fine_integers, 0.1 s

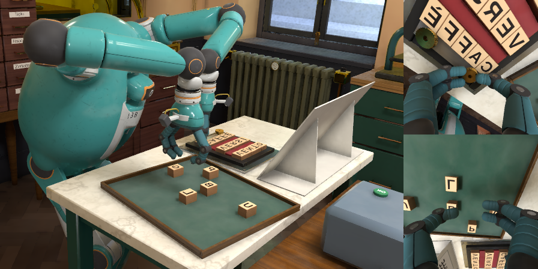R 419 -355 85, 0 0 -100, -92 39 0, 38, tips 0 -28 129, 12 26 131, -12 26 131. L 385 -58 35, 1 1 -100, 31 -95 0, 15, tips 0 16 129, 12 -15 130, -12 -17 131. Base. Camera 705 -1323 523, -23 91 -34, 96 27 6
41857,-35480,8463,-17298,26201,-56,3778,0,-2840,12912,1152,2648,13098,-1151,2647,13114,38461,-5815,3498,-30986,-4867,-120,1543,0,1647,12908,1151,-1533,13009,-1151,-1681,13070,0,0,0

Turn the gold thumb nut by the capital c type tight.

41832,-35488,8384,-17304,26206,-49,3781,0,-2833,12914,1152,2648,13108,-1151,2658,13105,38152,-5837,3284,-31151,3202,-7,43,0,854,12479,1151,-915,12738,-1151,-915,12679,-6,9,0
